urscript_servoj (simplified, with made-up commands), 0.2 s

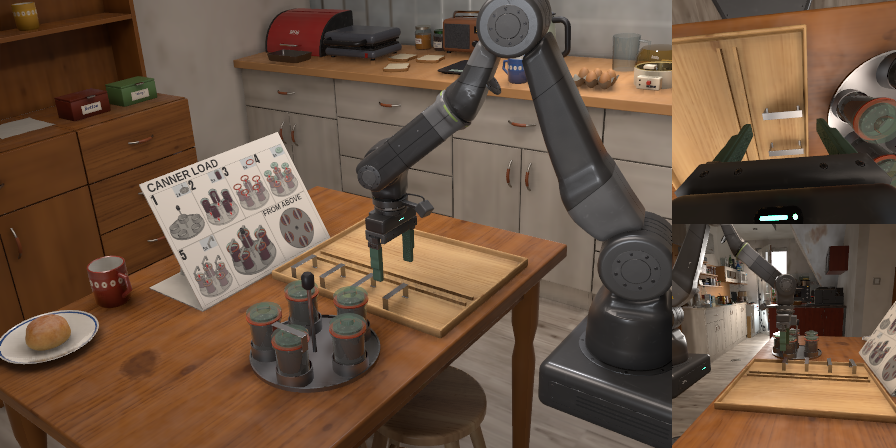R joints -17 36 94 1 51 16, 515 69 860, -1 1 -100, 0 100 1, 92. Torso joints 392. Base. Camera -292 1112 1536, 62 -68 -40, -76 -65 -8
servoj([-0.2896, 0.6220, 1.6368, 0.0087, 0.8863, 0.2795])
rq_move(42)
set_torso([0.392])
set_base([0.000, 0.000, 0.0000])

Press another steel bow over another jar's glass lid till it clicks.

servoj([-0.2831, 0.6604, 1.6594, 0.0043, 0.8255, 0.2724])
set_base([0.000, 0.000, -0.0003])
